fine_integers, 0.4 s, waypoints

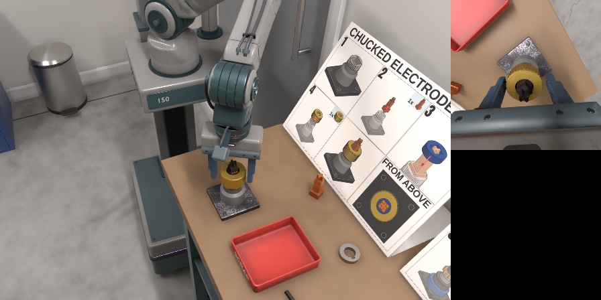R 600 -2 85, 0 0 -100, -45 -89 0, 64. Base. Camera 1122 -184 712, -67 22 -71, 31 95 -1
60014,-203,8488,30542,-7342,45,6416,0,0,0

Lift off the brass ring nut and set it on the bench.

60029,-186,8487,30456,-7324,37,3716,0,-1,-1
